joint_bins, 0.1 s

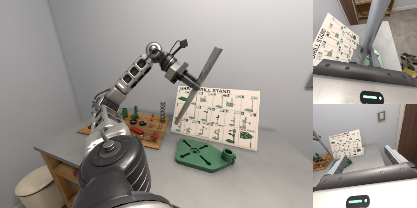R joints 88 61 -71 124 71 -22 -153, 470 -61 286, 58 81 -9, 81 -58 0, 110. L joints 99 103 -53 104 -55 83 -43, 344 425 317, 69 -46 -57, -69 -66 -31, 24. Torso joints 294. Base. Head 72 20. Camera 69 89 388, 29 89 -34, 95 -31 0

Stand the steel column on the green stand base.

128 128 128 128 128 128 128 255 125 120 124 127 136 117 132 0 128 128 128 128 128 128
